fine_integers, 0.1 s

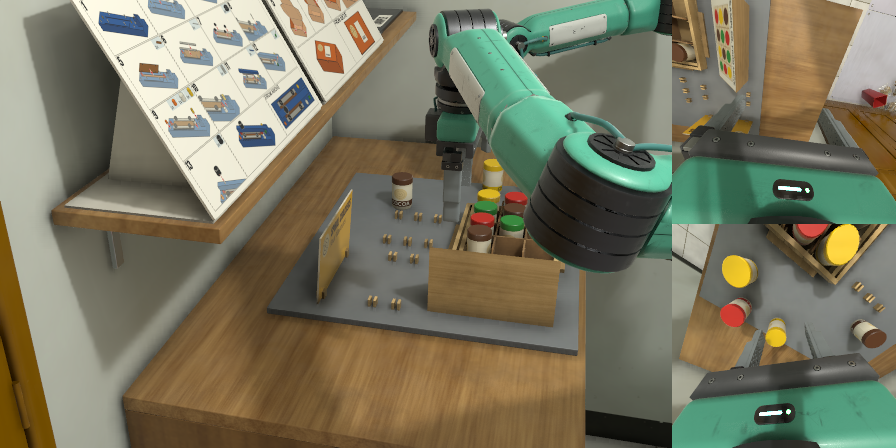R 531 -423 144, 0 0 -100, 71 71 0, 60. L 542 153 280, 0 0 -100, 0 100 0, 110. Base. Camera 425 1140 723, 25 -86 -44, -96 -27 -2
53072,-42279,14362,-12033,-29018,-32,5980,54225,15342,28006,10,-31409,-59,11000,0,0,0

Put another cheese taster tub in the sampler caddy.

54106,-46381,12429,-12063,-29084,-89,5980,54238,15319,27996,11,-31407,-62,11000,12,-4,-1
